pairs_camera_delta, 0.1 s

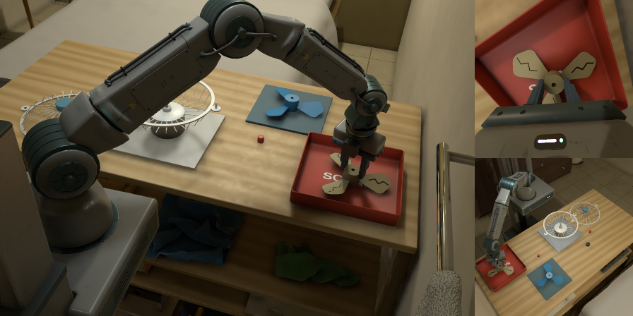R 283 27 1212, 3 72 69, 77 42 -48, 38. Base. Camera 816, 4 -78 -63

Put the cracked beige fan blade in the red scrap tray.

position x=+0 y=+1 z=+1 rotation rx=-0.1 ry=-0.1 rz=+0.1 grip=+20 | base forward=+0 left=+0 turn_left=+0.0
